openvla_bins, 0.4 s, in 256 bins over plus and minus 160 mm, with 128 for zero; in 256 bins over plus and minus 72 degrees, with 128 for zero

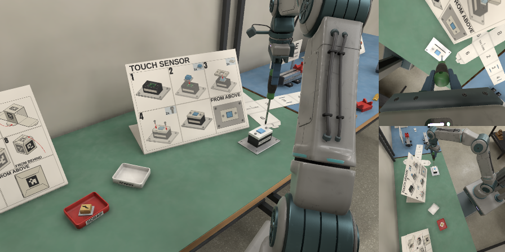R 272 -153 976, 1 85 53, 12 -53 84, 31. Base. Camera 636, 2 -84 -54

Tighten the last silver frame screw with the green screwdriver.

132 136 133 128 135 132 59 128 128 128
